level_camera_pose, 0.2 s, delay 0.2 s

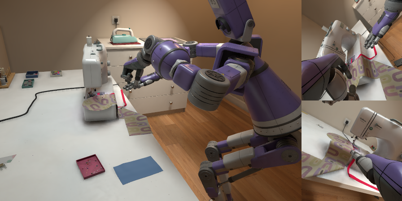R -21 469 1075, -21 97 -11, -97 -21 -7, 28, tips 56 104 74, 26 141 101, 5 154 102, -17 145 98. L -76 339 871, -27 95 -14, 58 5 -81, 9, tips 17 -29 106, 18 -63 108, 6 -44 74, -10 -40 66. Camera 1277, 2 42 91, 100 -4 0
R495617519479597489403479493028t500500500i500500500m500500500r500500500 L481585468473595486558505419009t500500500i500500500m500500500r500500500

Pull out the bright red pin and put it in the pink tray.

R491635513475595484406472480029t500500501i500503496r499500500 L471594484464592485545503411001t500497500i500503500m501500500r499500500
